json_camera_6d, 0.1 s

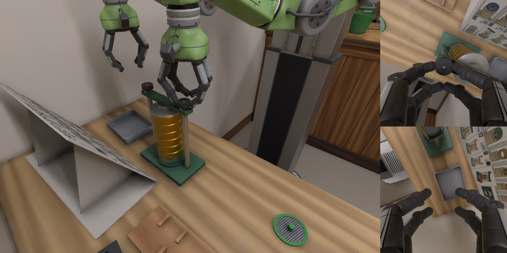R -178 -185 591, 3 80 61, -90 29 -34, 38, tips 18 -27 147, 18 27 147, -18 27 147, -18 -27 147. L -7 -68 463, 3 80 60, -94 -19 29, 24, tips 18 20 146, 18 -20 146, -18 -7 141, -18 7 141. Camera 464, -3 -80 -60
{"right": {"position": [-0.178, -0.185, 0.591], "rotation": [0.443, 0.533, -0.721, -0.896, 0.289, -0.337], "gripper": 0.038, "thumb": [0.018, -0.027, 0.147], "index": [0.018, 0.027, 0.147], "middle": [-0.018, 0.027, 0.147], "ring": [-0.018, -0.027, 0.147]}, "left": {"position": [-0.007, -0.068, 0.463], "rotation": [-0.347, 0.576, -0.740, -0.937, -0.188, 0.293], "gripper": 0.024, "thumb": [0.018, 0.020, 0.146], "index": [0.018, -0.020, 0.146], "middle": [-0.018, -0.007, 0.141], "ring": [-0.018, 0.007, 0.141]}}

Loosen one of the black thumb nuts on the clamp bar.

{"right": {"position": [-0.178, -0.185, 0.591], "rotation": [0.443, 0.533, -0.721, -0.896, 0.289, -0.337], "gripper": 0.038, "thumb": [0.018, -0.027, 0.147], "index": [0.018, 0.027, 0.146], "middle": [-0.018, 0.027, 0.146], "ring": [-0.018, -0.027, 0.146]}, "left": {"position": [-0.007, -0.069, 0.463], "rotation": [-0.346, 0.576, -0.741, -0.938, -0.187, 0.292], "gripper": 0.009, "thumb": [0.018, 0.006, 0.141], "index": [0.018, -0.002, 0.139], "middle": [-0.018, -0.002, 0.140], "ring": [-0.018, 0.002, 0.140]}}
